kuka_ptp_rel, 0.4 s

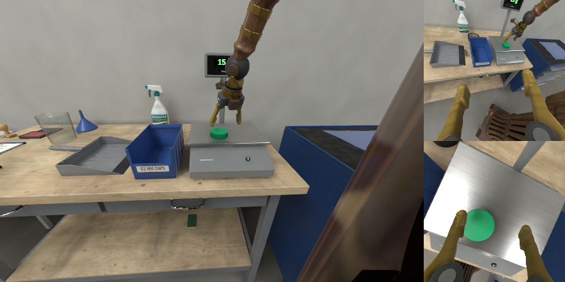R joints 135 32 -16 98 -51 -10 -133, 477 -523 1063, 30 -21 -93, -57 -82 0, 100. L joints 144 41 39 136 14 1 128, 386 35 1267, 30 -79 -53, -72 -55 42, 100. Torso joints 571. Camera 152 -70 1245, 59 -67 -44, -75 -66 1

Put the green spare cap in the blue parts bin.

R: PTP_REL {A1 -5.24, A2 -5.52, A3 -0.44, A4 1.21, A5 1.27, A6 5.67, A7 4.80}
L: PTP_REL {A1 -0.08, A2 -0.26, A3 0.19, A4 -0.05, A5 0.10, A6 0.15, A7 0.10}
